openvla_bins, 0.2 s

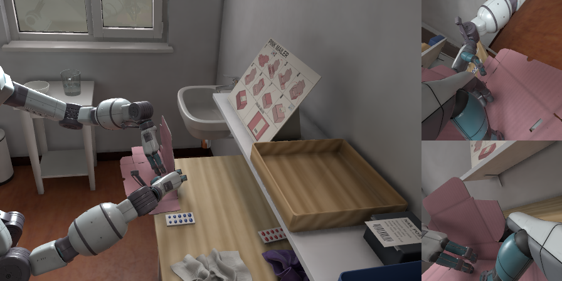R -182 153 1489, -24 -1 97, 93 -28 23, 64, tips 22 15 153, 30 101 155, 5 98 154. L -229 110 1609, 30 78 55, -24 -49 84, 70, tips 22 -13 154, 30 -103 155, 5 -104 154. Base. Camera 1746, 8 -85 -51

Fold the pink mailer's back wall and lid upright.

132 136 129 130 128 88 136 128 128 128 127 129 128 128 129 128 128 128 128 128 128 128 150 128 128 128 128 128 128 128 128 128 128 128 128
